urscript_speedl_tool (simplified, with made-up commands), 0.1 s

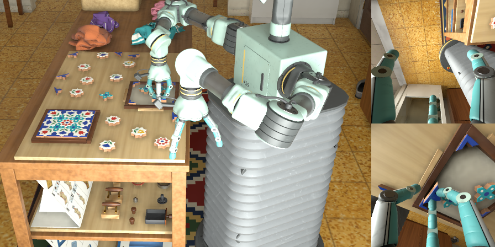R -93 964 1688, 0 100 0, 0 0 100, 30, tips 0 -37 147, 15 7 146, -14 6 147. L 20 794 1145, 0 100 0, -42 0 91, 142, tips 0 82 147, 71 -41 147, -71 -41 147. Base. Camera 1018, 1 54 84, 100 -1 0

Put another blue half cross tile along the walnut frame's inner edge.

right: speedl(in_tool([-0.006, 0.007, 0.023, 0.00, 0.00, 0.00]), a=5)
right: rq_move(228)
right: set_thumb([0.000, 0.000, 0.000])
right: set_index([0.000, 0.000, 0.000])
right: set_middle([0.000, 0.000, 0.000])
left: speedl(in_tool([0.000, 0.000, 0.000, 0.00, 0.00, 0.00]), a=5)
left: rq_move(0)
left: set_thumb([0.000, 0.000, 0.000])
left: set_index([0.000, 0.000, 0.000])
left: set_middle([0.000, 0.000, 0.000])
set_base([0.000, 0.000, 0.00])
